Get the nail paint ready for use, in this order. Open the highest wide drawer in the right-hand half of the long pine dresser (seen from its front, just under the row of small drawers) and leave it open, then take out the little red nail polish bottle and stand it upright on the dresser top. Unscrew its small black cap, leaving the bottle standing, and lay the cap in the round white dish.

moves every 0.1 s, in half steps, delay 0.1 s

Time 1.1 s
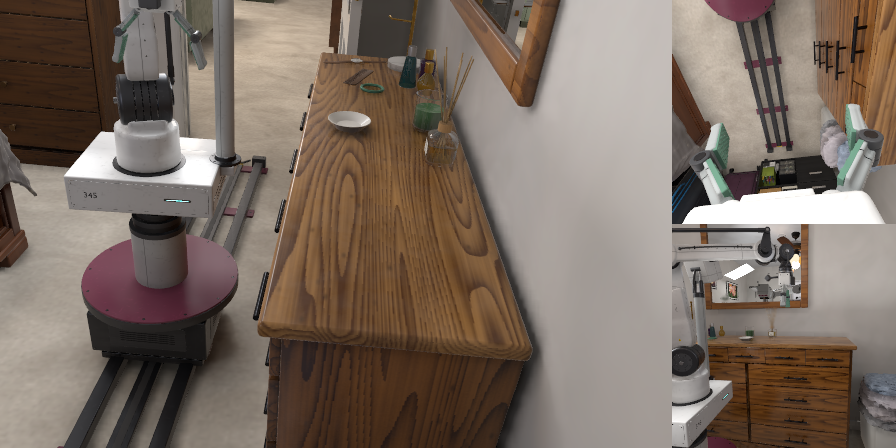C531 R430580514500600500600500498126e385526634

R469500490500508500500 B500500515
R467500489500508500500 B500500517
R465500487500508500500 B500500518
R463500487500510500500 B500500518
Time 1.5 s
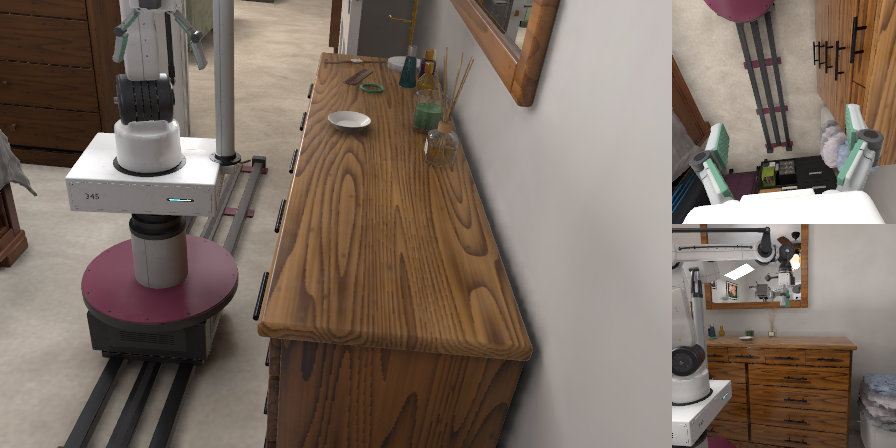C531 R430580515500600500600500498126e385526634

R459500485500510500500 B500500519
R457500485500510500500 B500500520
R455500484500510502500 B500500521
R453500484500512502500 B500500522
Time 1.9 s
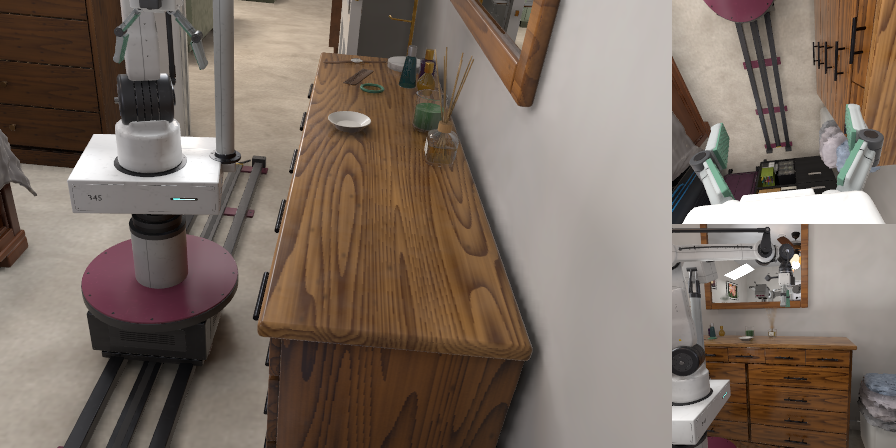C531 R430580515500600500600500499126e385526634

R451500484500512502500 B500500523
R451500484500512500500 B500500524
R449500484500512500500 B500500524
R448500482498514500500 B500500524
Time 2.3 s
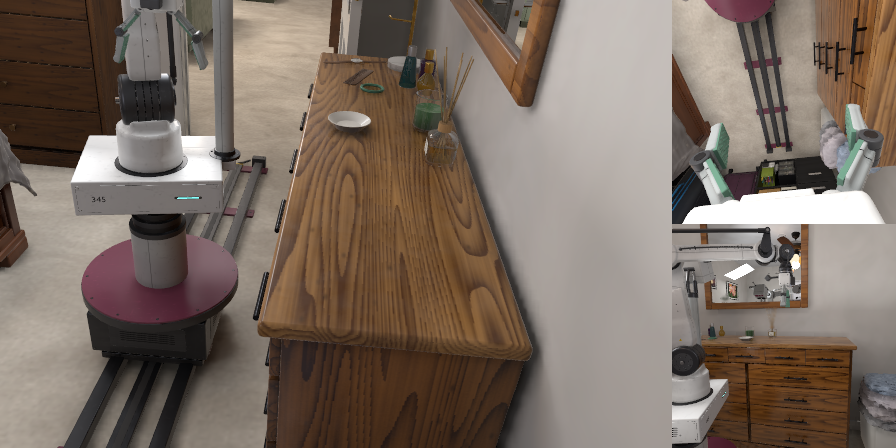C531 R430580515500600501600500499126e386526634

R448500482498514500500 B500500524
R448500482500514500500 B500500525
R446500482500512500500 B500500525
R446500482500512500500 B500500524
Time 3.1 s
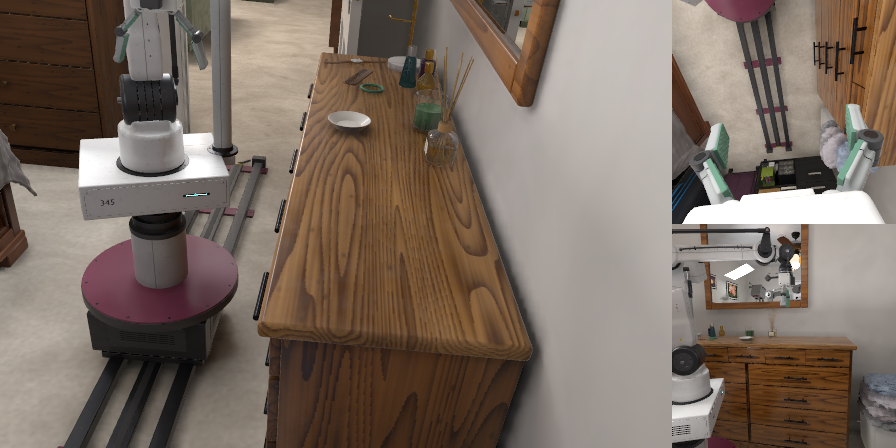C531 R430580515500600500600500499126e387526635

R451500484500512500500 B500500523
R453500484500512500500 B500500522
R455500486500510500500 B500500521
R455500486500510500500 B500500521
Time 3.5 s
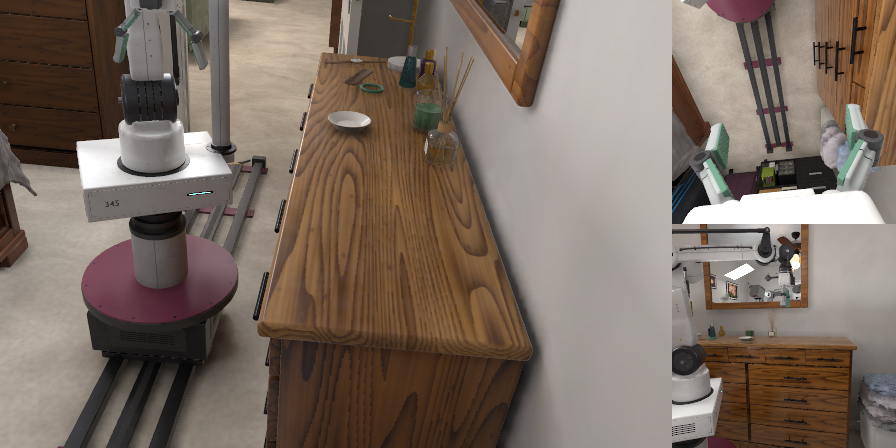C531 R430580515500600500600500498126e388526635

R457500485500510500500 B500500520
R459500485498510500500 B500500518
R463500487498510500500 B500500517
R465500487500510502500 B500500516
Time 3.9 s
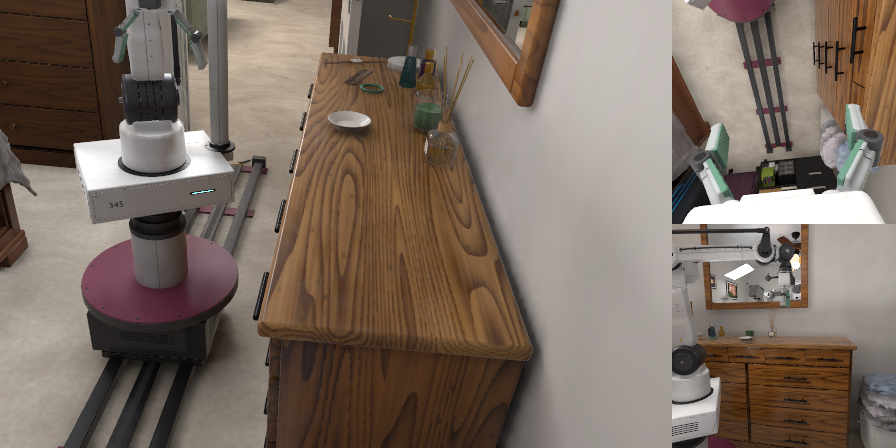C531 R430580515501600500600499498126e388526636

R467500489500508502500 B500500515
R469500488500508500500 B500500514
R473500492500506500500 B500500513
R475500492500506500500 B500500511
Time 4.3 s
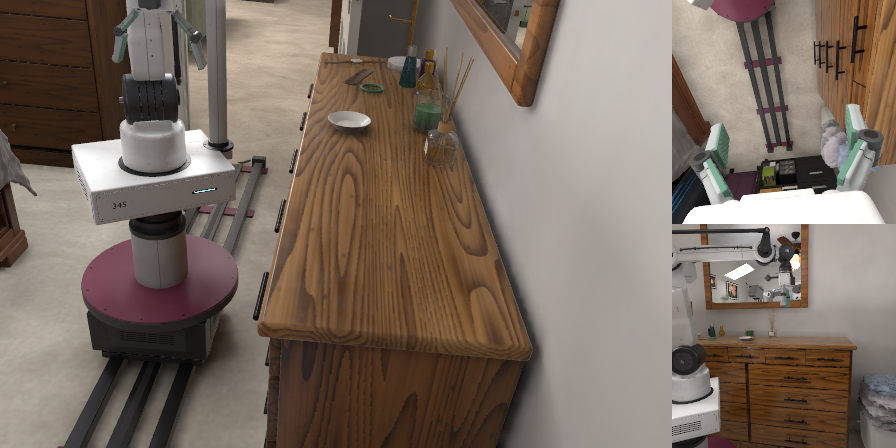C531 R430580515500600500600500498126e388526636

R479500492 B500500509
R481500493500504500500 B500500508
R486500495500504500500 B500500506
R488500497 B500500505
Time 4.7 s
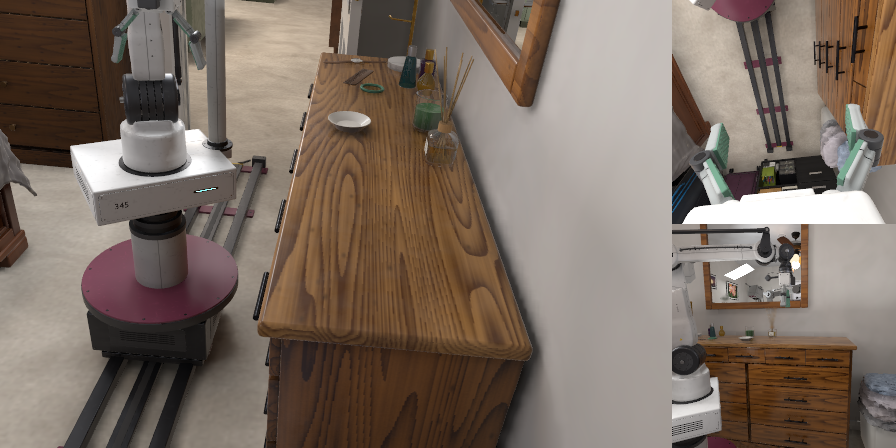C531 R429580514500600500600500498126e389526636

R492500497
R496500498500502500500 B500500502
R498500498
hold
hold
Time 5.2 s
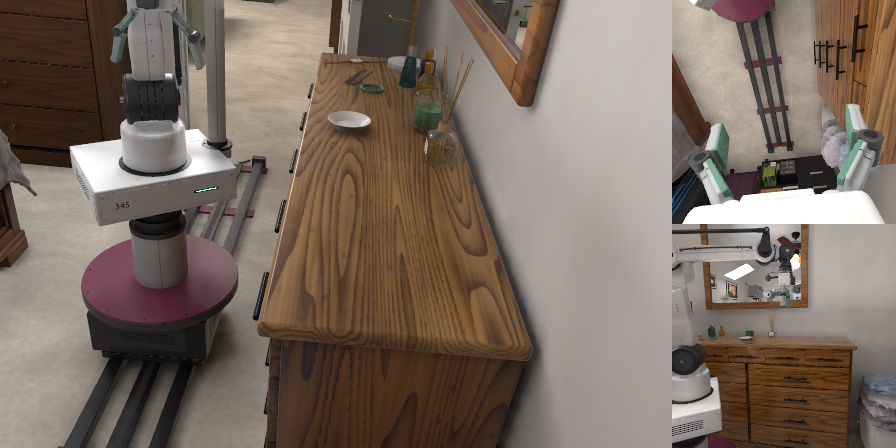C531 R429580514500600500600500497126e389526636

R518542499499500492460
R538584495499500484460
R552616494500500478460
R556624492500500476460
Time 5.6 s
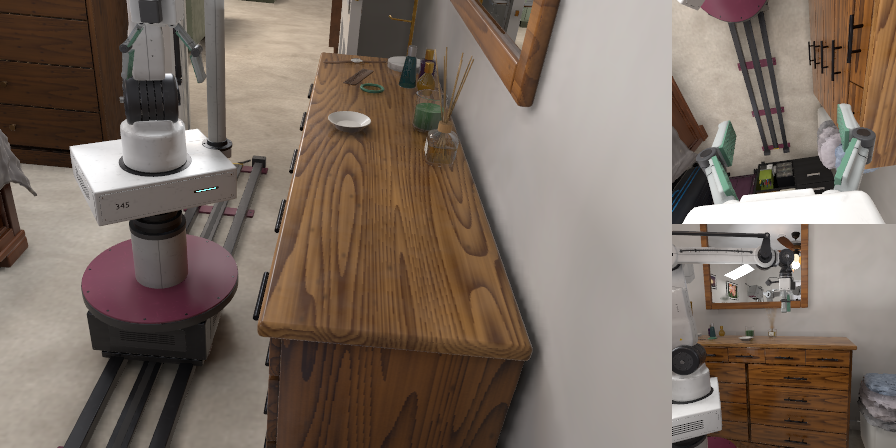C531 R434591514507600500600493497101e389526635

R557628491500500476460
R558628493500500476460
R558628493500500474460
R558626493498502474467
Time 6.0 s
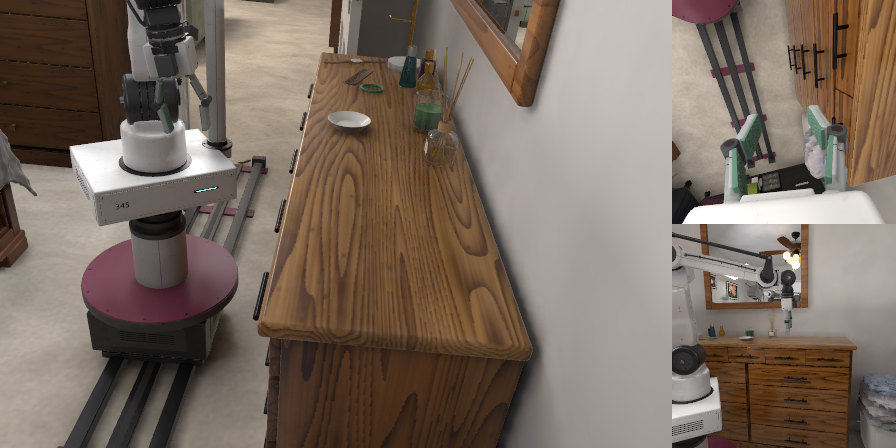C531 R443612512520598500598480497043e390526631

R556626494498502474500
R558626493498502474500
R556628492500500474500
R556628492500500476500
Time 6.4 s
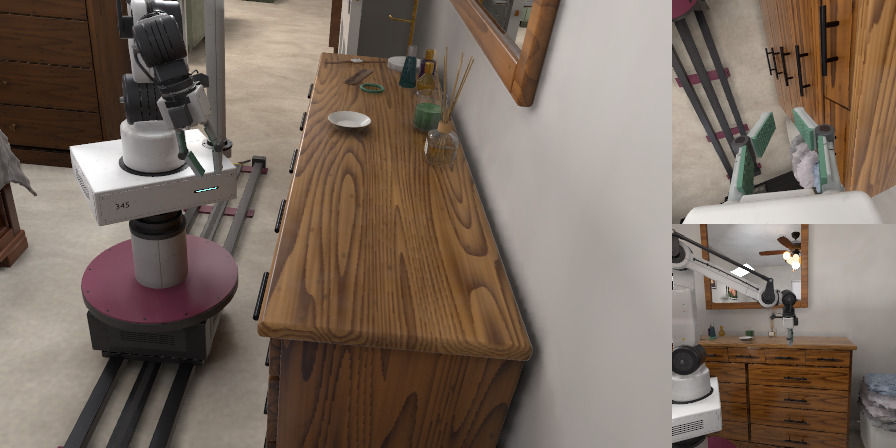C531 R453634511535594499594465497025e394526621

R556628492500500476500
R556626494500500476500
R556626494500500474500
R556626494500500476500
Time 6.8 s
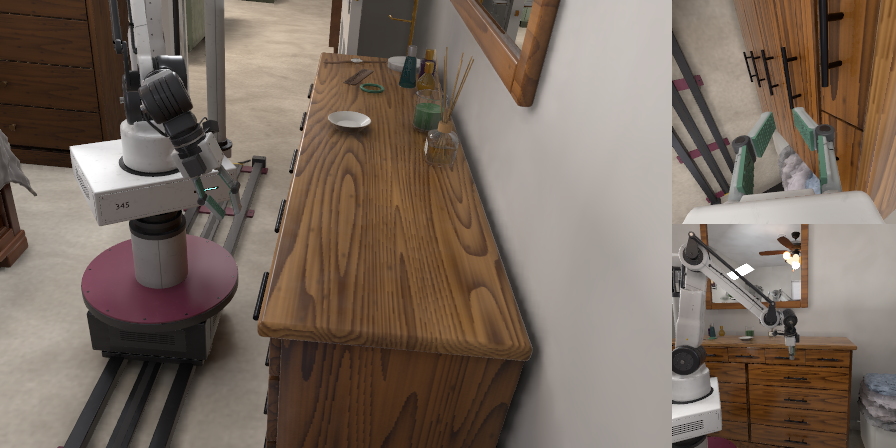C531 R462655509548588498588452497025e400528603

R556624494498500476500
R556618494498500480500
R556612496501500482500
R554600498501500486500
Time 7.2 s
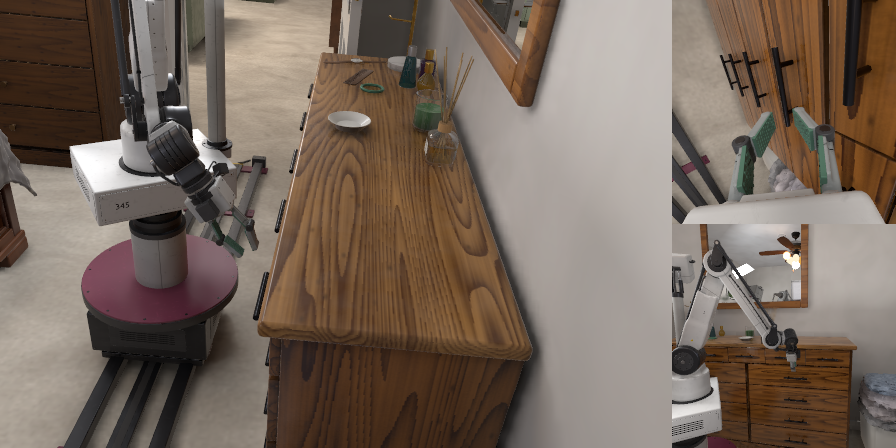C531 R472675508558581497581441497025e408535582

R538570499
R520536500
hold
hold
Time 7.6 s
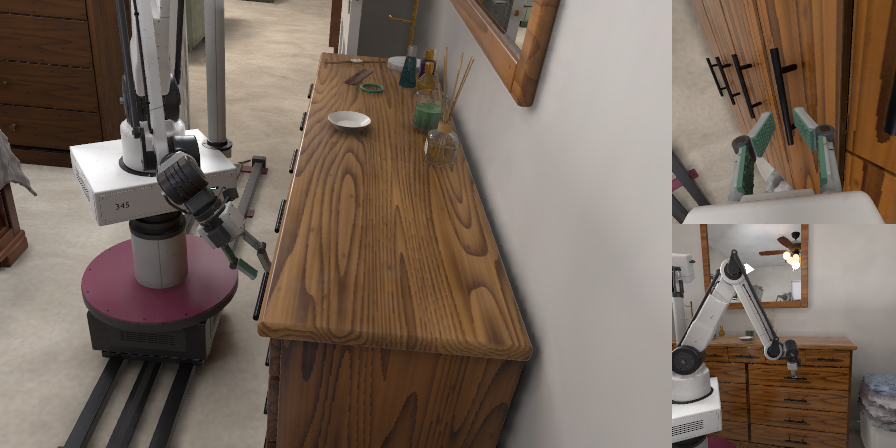C531 R477684508562579498579438497025e413541572

hold
hold
R518522499
R534542497
R540552497500502500500
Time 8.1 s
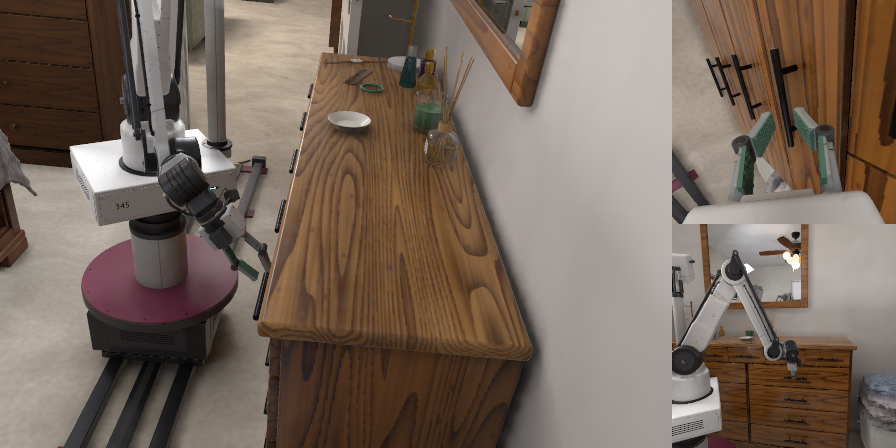C531 R479687508561579498579439497025e415543570

R534544499
R526536500
R522530500
R516520499
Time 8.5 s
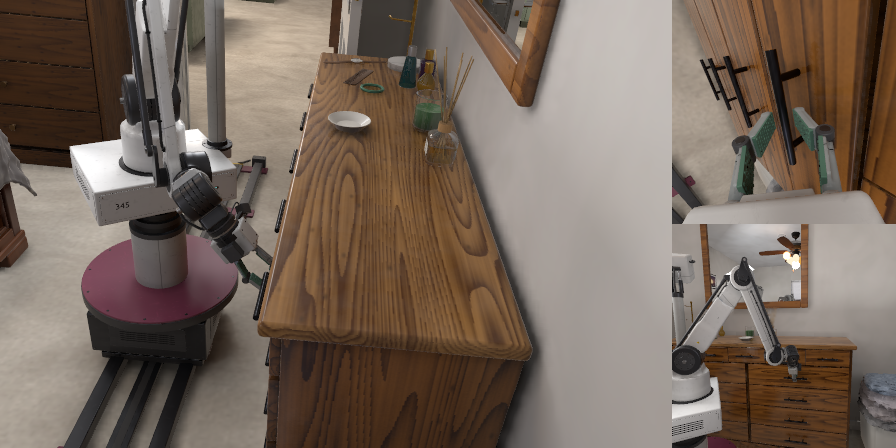C531 R484694508561579497579438496025e420548564

R508510499
hold
R500500500500500500475
R500500500
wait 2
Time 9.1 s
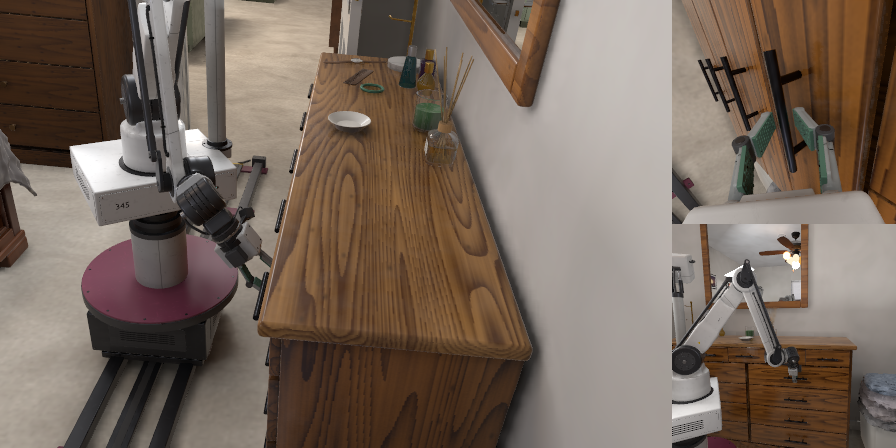C531 R485695508561579497579439496025e421549563

hold
hold
hold
hold
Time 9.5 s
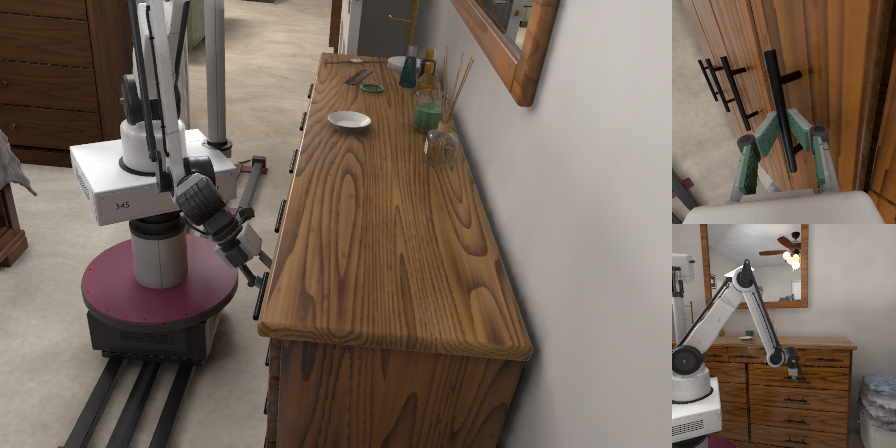C531 R485695507561579497579439496008e421549563

R498500500
R490500501
R476500502
R454500502500500502500
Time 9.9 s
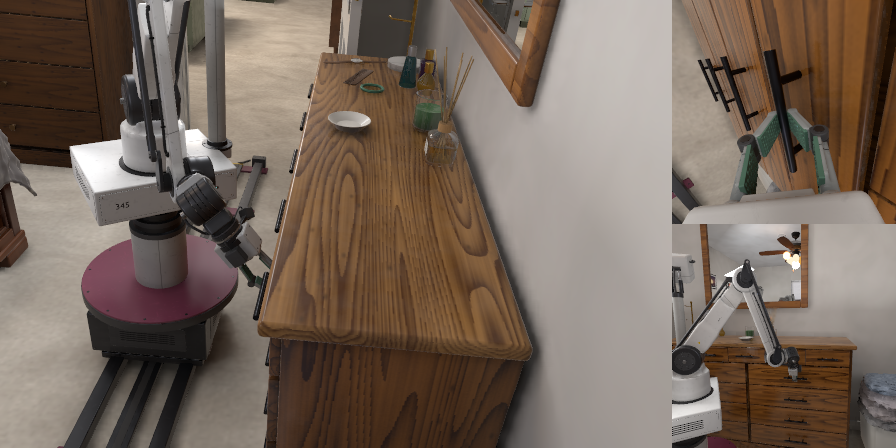C531 R484695508561579497579438496008e421548563

R432500503500500504500
R410500503501500508500
R394500504501500508500
R380500504501500510500
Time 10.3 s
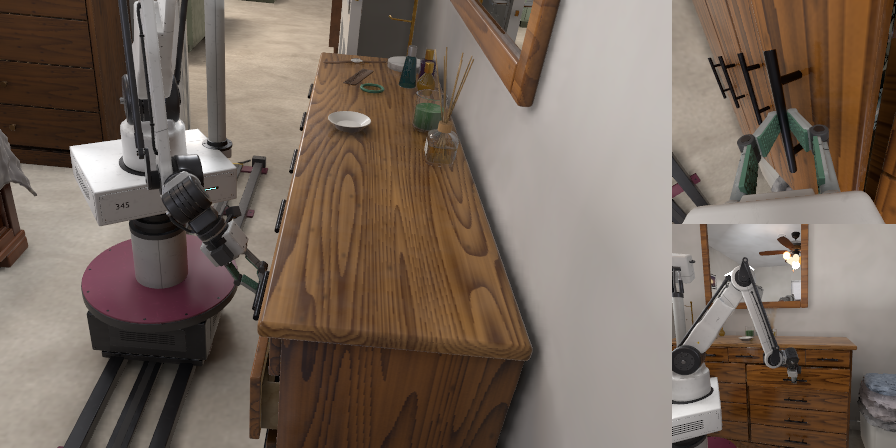C531 R473695508560580497580440496008e415547563

R372500504501500510500
R368500505501500510500
R368500505499500510500
R372500504499502510500
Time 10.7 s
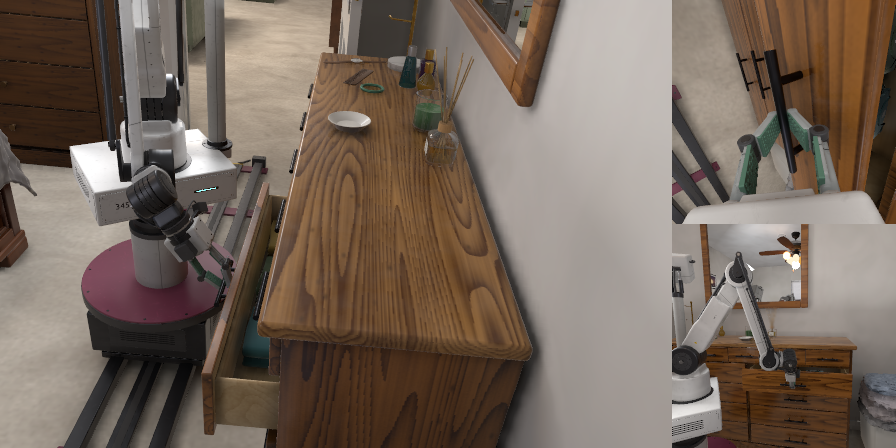C531 R452695509556583498583444497008e405544564

R380500504499502508500
R396500504499502508500
R410500503
R428500502500502506500
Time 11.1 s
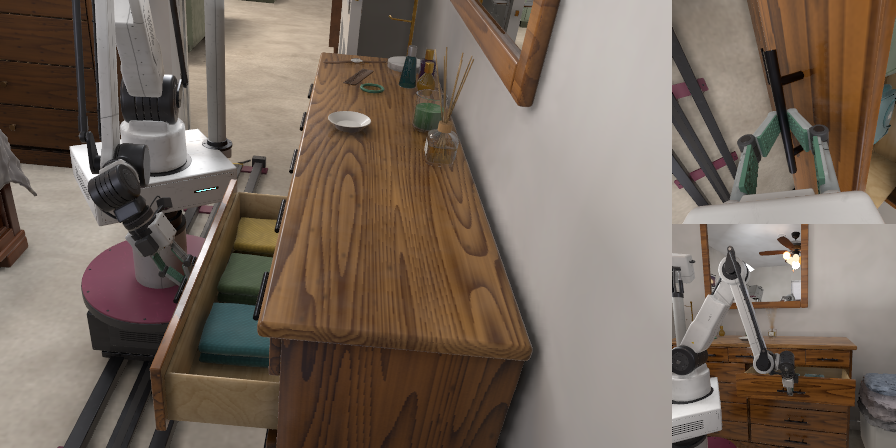C531 R433695510552585498585448496008e396543565

R446498502
R466498501500500504500
hold
hold
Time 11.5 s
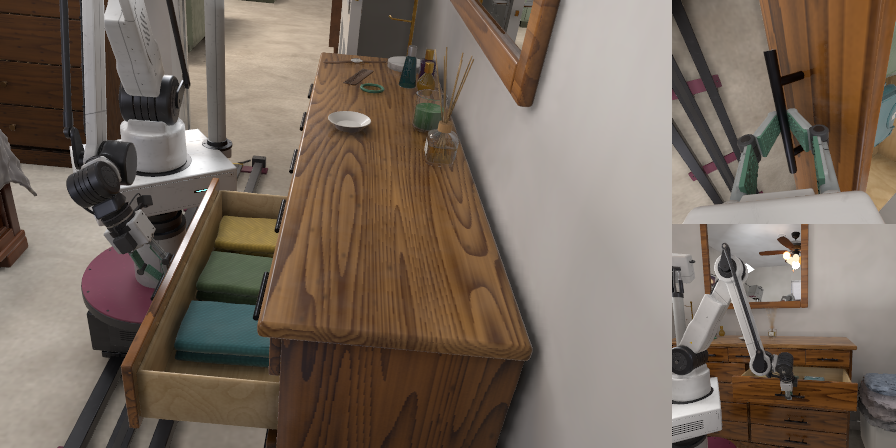C531 R425695510551586498586449496007e393542566

hold
R498498500500500500515
hold
hold
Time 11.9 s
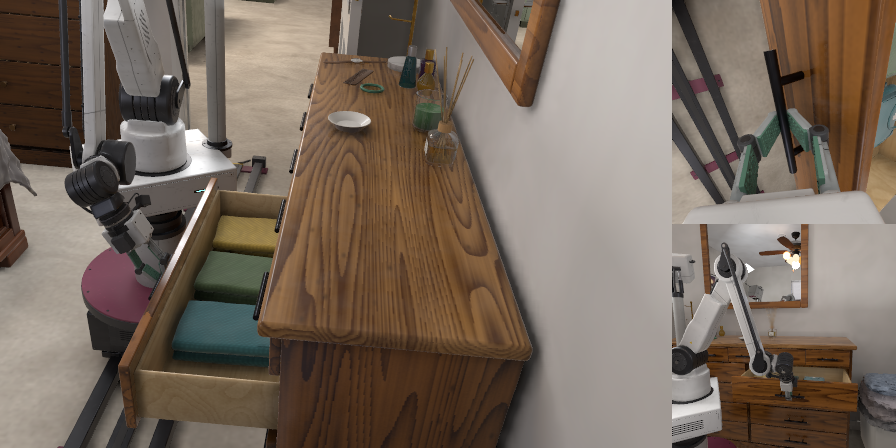C531 R424695510550586498586450496015e393542566

hold
R498498500
R486478499
R472454498500500502509
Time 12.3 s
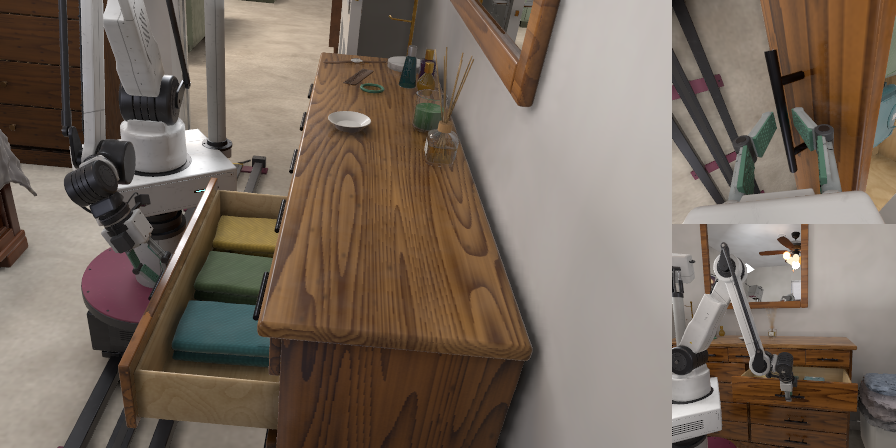C531 R424695510550586498586450496023e392542567

R469432488498500506500
R480420472499500512500
R500414448500500520500
R520412428500500526500
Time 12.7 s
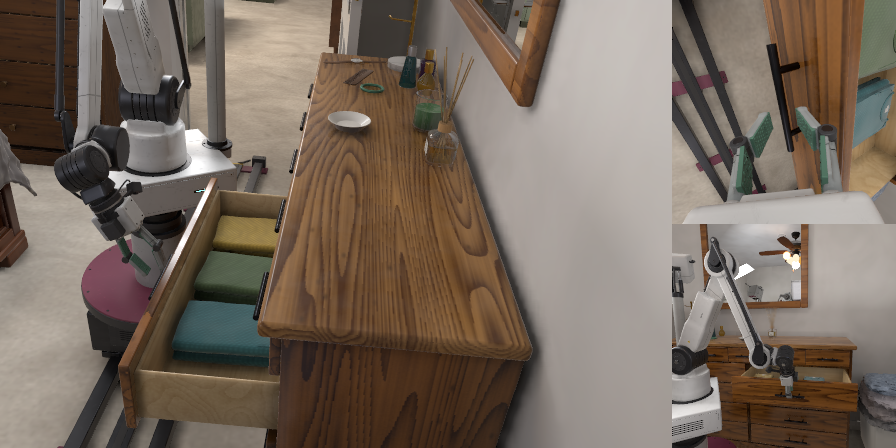C531 R420684507547588498588453496032e392535580

R533416413500500530500
R539426405501502532500
R542444394500502528500
R543464384500502524500
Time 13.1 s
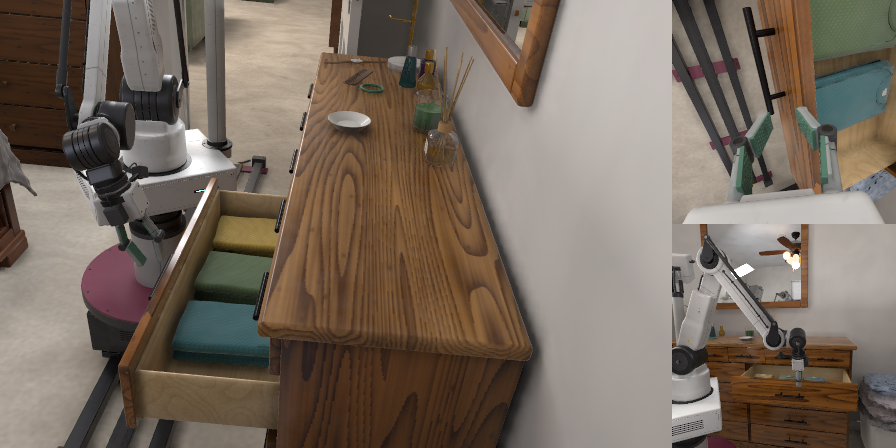C531 R424670493531595499595469496032e397533585

R544482378500500520500
R544492376500500520500
R544498374497500518500
R544500374497500518500
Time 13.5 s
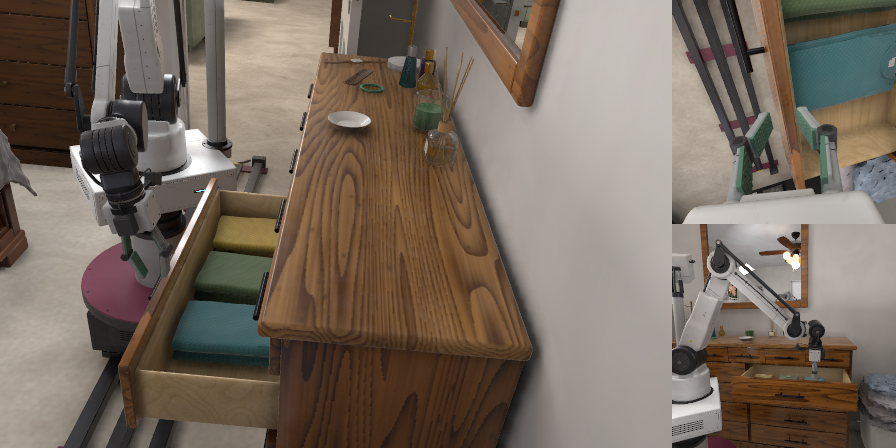C531 R431667473519598500598481496032e402539573

R544504374497500518500
R546508378499500518500
R551518386499500516500
R556528397499500514500
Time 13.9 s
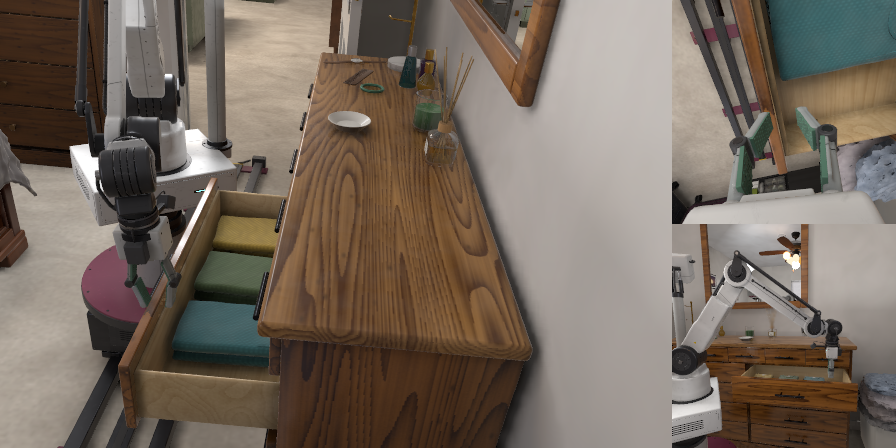C531 R439667453508600500600492496032e409549558

R563538409499500512500
R562544423499500510500
R546534448
R524520472498500504500
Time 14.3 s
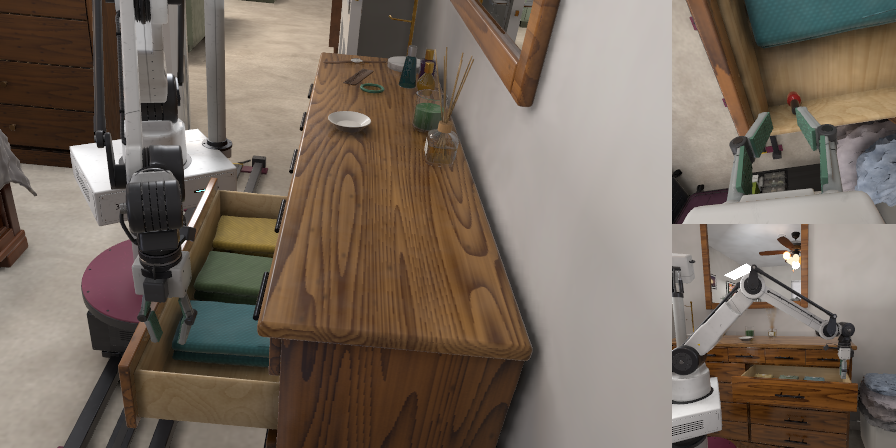C531 R449674437501600501600499496032e416561546

hold
hold
hold
hold
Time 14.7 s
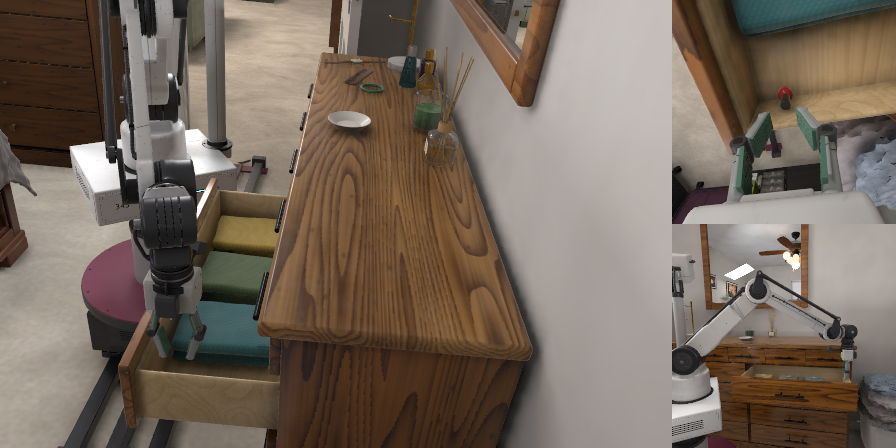C531 R450675435500600500600500496032e417562545

R500524500500500500496
R502546500
R502562500
R502562500
R500552500
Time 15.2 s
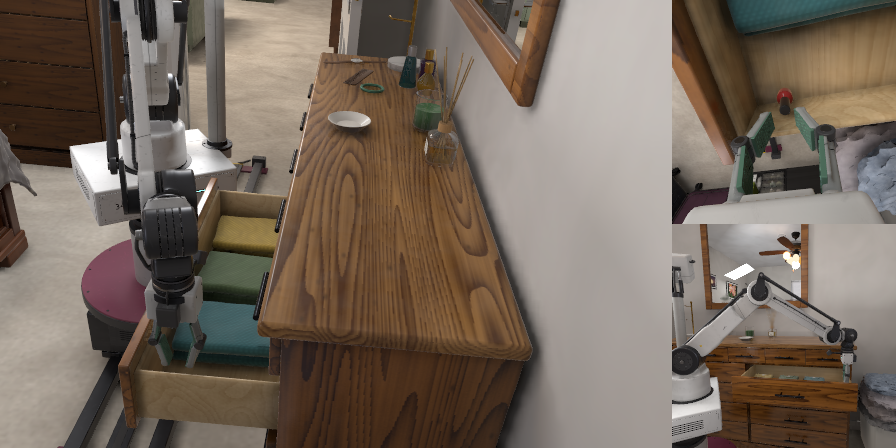C531 R450682435500600500600500496028e418566543

R500542500
R500534500
R500528500
R500520500
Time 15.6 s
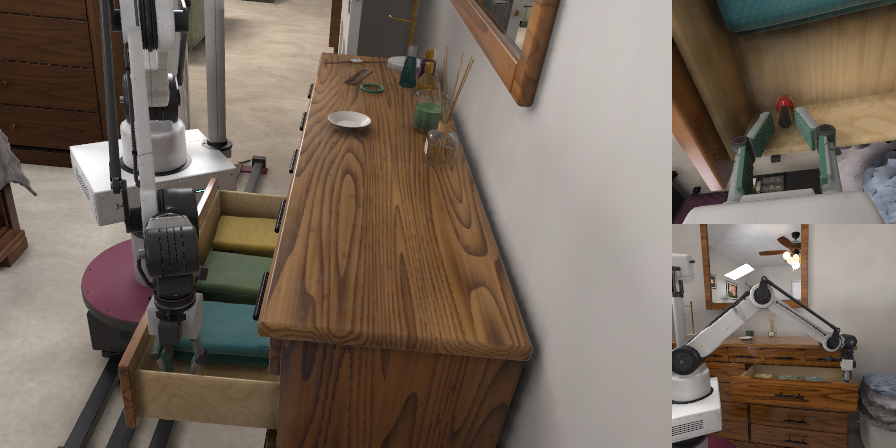C531 R450689435500600500600500496028e418569540

hold
hold
R500500500500500500472
R500500500
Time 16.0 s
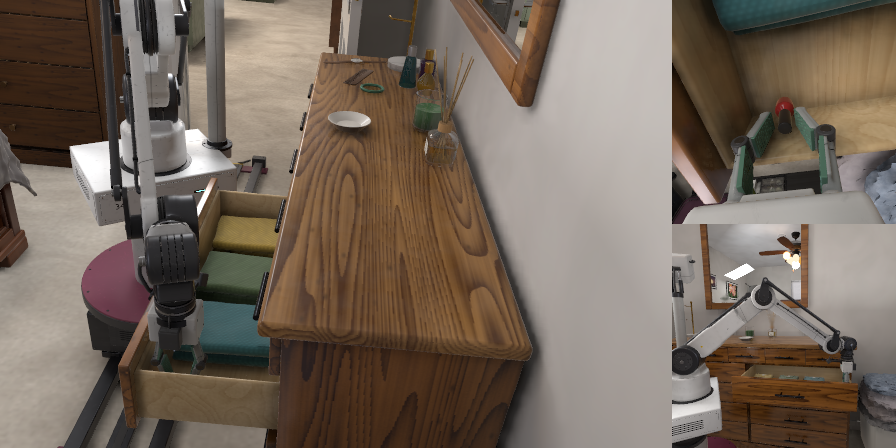C531 R450691435500600500600500496028e418569540

hold
hold
hold
hold
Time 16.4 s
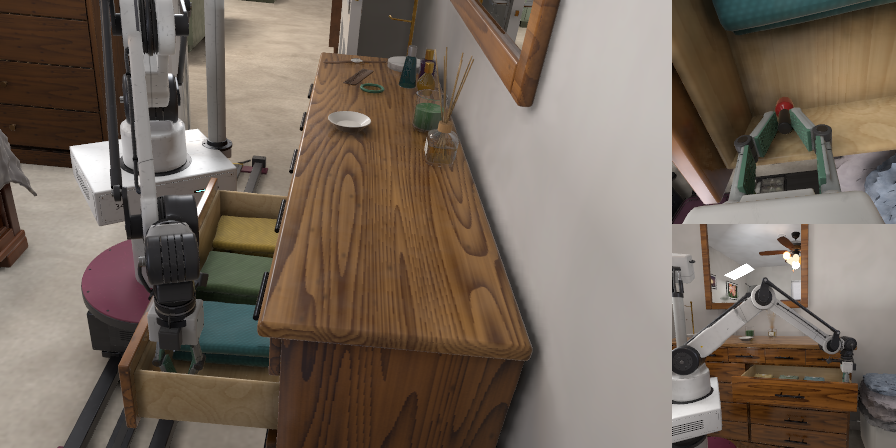C531 R450691435500600500600500496017e418569540

R500498500
R500484500
R500464500
R500430500
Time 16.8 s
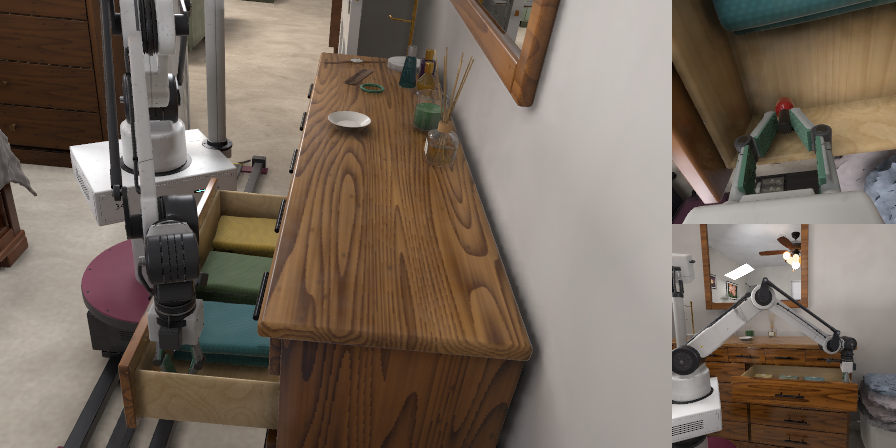C531 R450690435500600500600500496017e418568541

R500402502500502500500
R500382502500514500500
R500372506500526500500
R501368508498538500500
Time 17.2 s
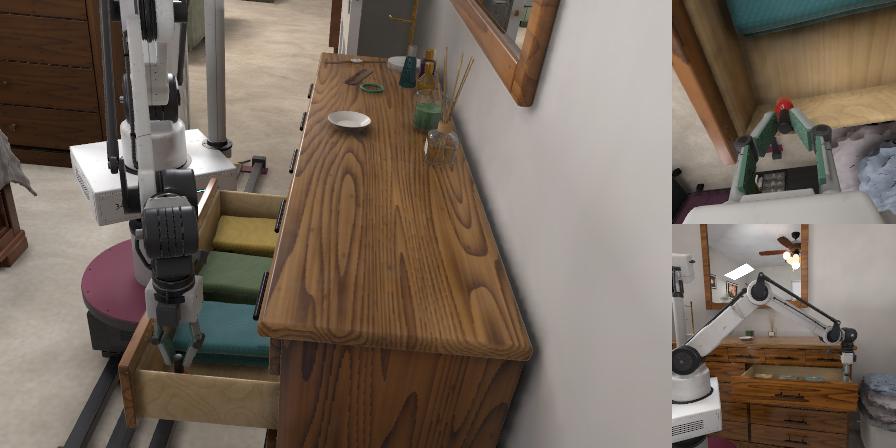C531 R450674436500600501600500492017e416561547

R501374510498540500500
R500410506500530500500
R498452504500518500500
hold
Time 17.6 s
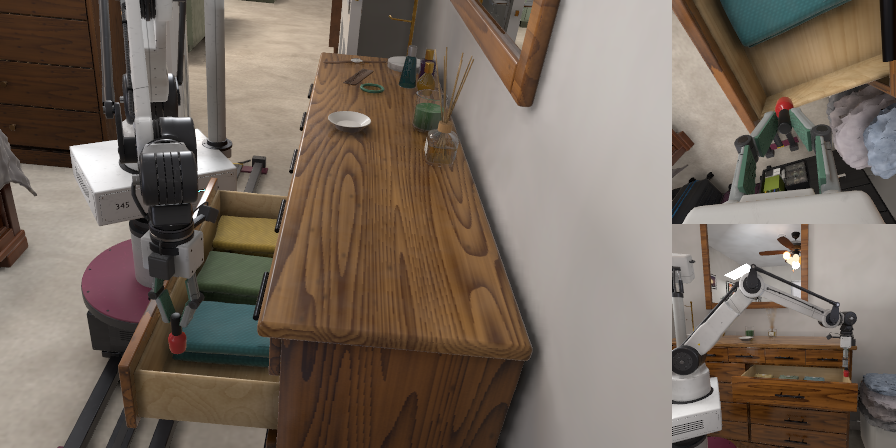C531 R451655437500600500596500472017e415555553

hold
hold
hold
R511474537500514500500
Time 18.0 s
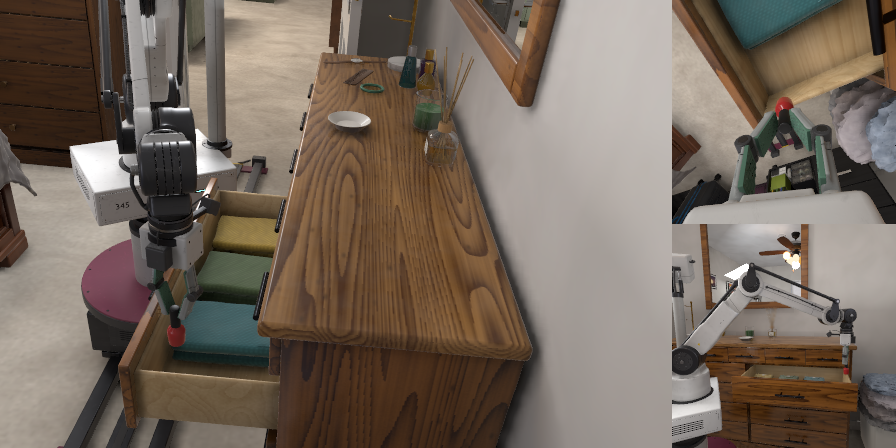C531 R450654437500600500595500470017e415555553

R520450577500528500500
R529428608500538500500
R529422618500542500500
R532422620502544500500
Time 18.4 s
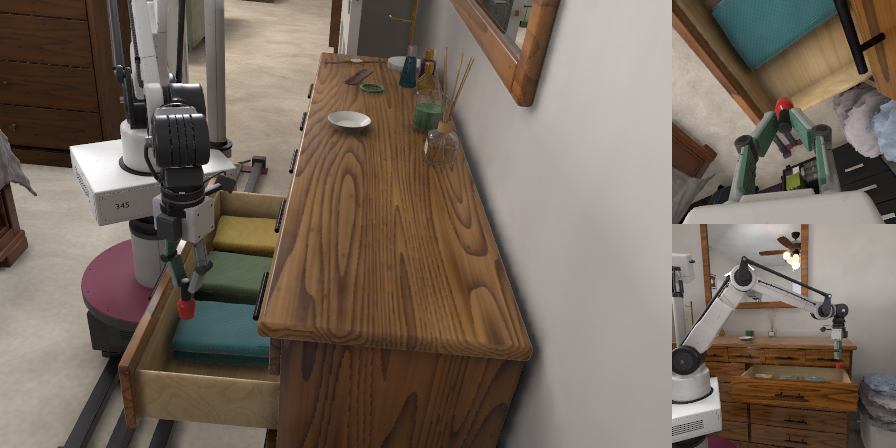C531 R454644451500600500588500453017e414545566

R530422620502546500500
R530422620502546500500
R530422620500544500500
R530422620500544500500
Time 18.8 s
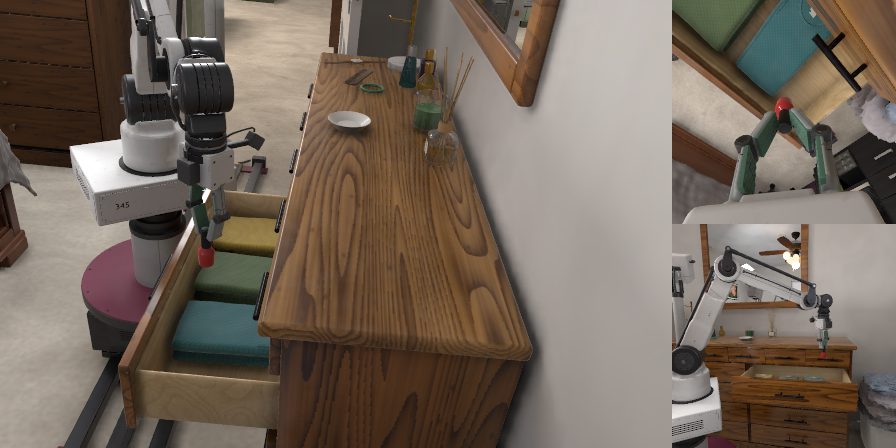C531 R460631471500600500573500432017e411535583

R532422620500544498500
R534426620502546498500
R538432623502546500500
R546446625502542500500
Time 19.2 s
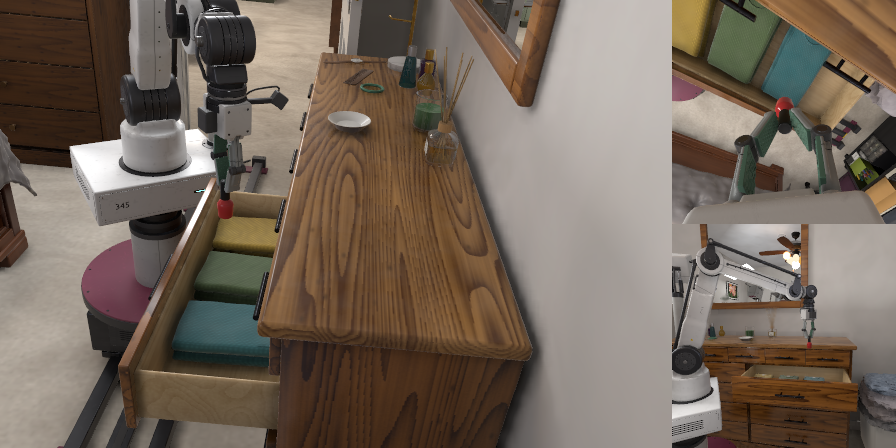C531 R465619491500600500553500415017e406529600

R554460628502538500500
R562478627500536500500
R566490627502534500500
R570496627502532500500
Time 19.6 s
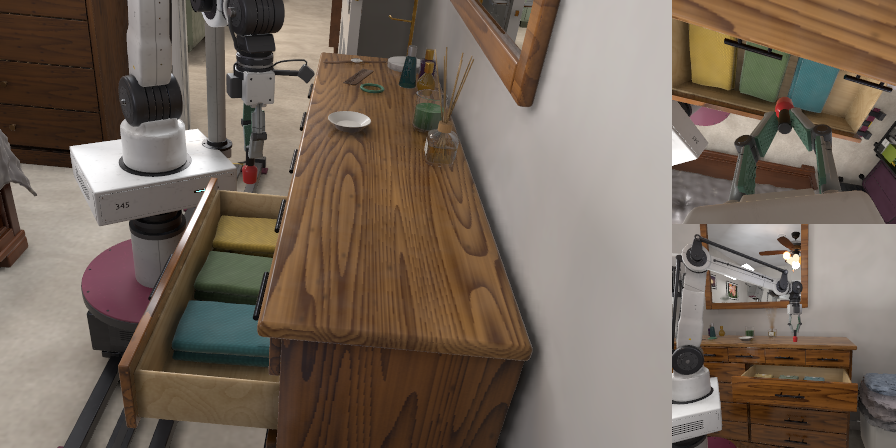C531 R475614512499600499534500406017e401527613

R572498627502532498500
R572500629500532498500
R572500627500532498500
R572500627502532500500
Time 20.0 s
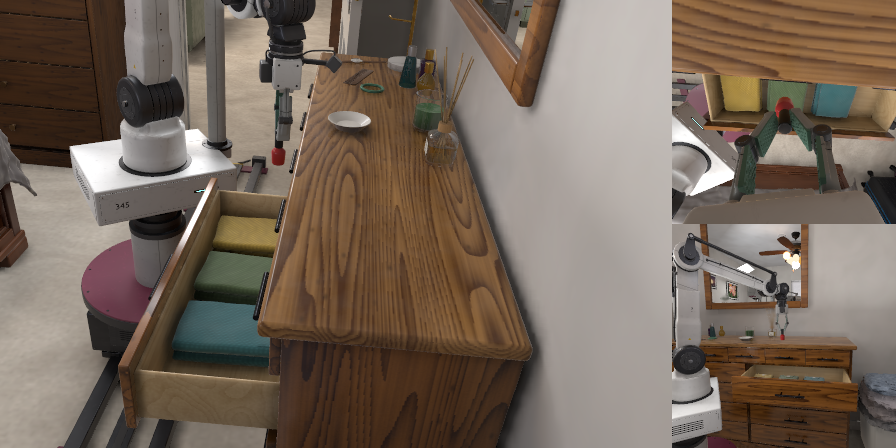C531 R487614533500600499516499401017e397526620

R574500626502532500500
R574500626502532500500
R574502626502532498500
R572502627502532498500
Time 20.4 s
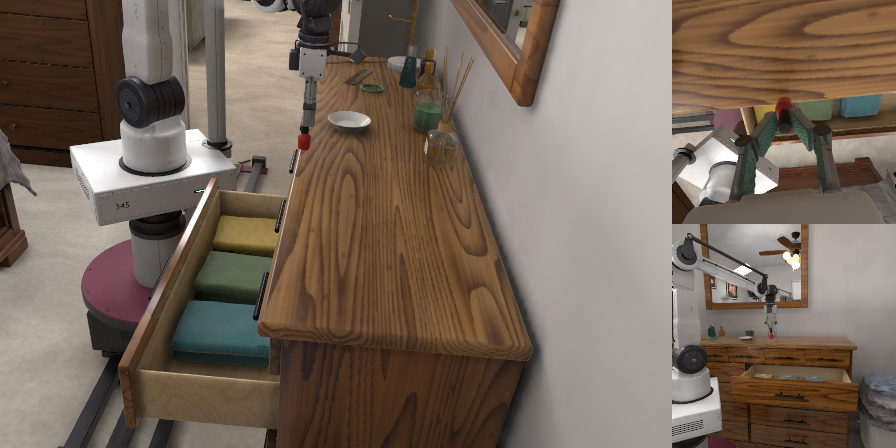C531 R500614554499600499497499400017e395526622

R570506621502530498500
R553522592502522500500
R533538556502514500500
R514542525
